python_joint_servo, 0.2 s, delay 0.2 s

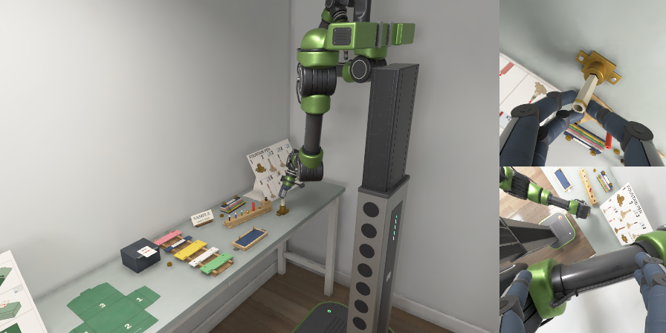R joints 17 81 134 -12 109 0, 246 -233 1629, 10 8 -99, 89 -45 5, 126, tips 0 -75 146, 12 74 147, -12 74 147. L joints -49 7 79 -23 -103 -9, 429 -63 921, 45 -12 -89, -37 88 -31, 4, tips 0 11 145, 12 -15 147, -12 -4 145. Torso joints 832. Base. Camera -557 1335 1723, 61 -71 -35, -76 -65 -3
right.servo_j([0.289, 1.411, 2.339, -0.207, 1.901, 0.006])
right.gripper.move(0.126)
right.move_thumb(0.000, -0.075, 0.146)
right.move_index(0.012, 0.074, 0.147)
right.move_middle(-0.012, 0.074, 0.147)
left.servo_j([-0.859, 0.116, 1.376, -0.404, -1.790, -0.153])
left.gripper.move(0.004)
left.move_thumb(0.000, 0.011, 0.145)
left.move_index(0.012, -0.015, 0.147)
left.move_middle(-0.012, -0.004, 0.145)
torso.move(0.832)
base.move(0.000, 0.000, 0.000)

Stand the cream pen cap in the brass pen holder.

left.servo_j([-0.856, 0.127, 1.299, -0.394, -1.726, -0.128])
left.gripper.move(0.000)
left.move_thumb(0.000, 0.008, 0.144)
left.move_index(0.012, -0.010, 0.145)
left.move_middle(-0.012, -0.005, 0.145)
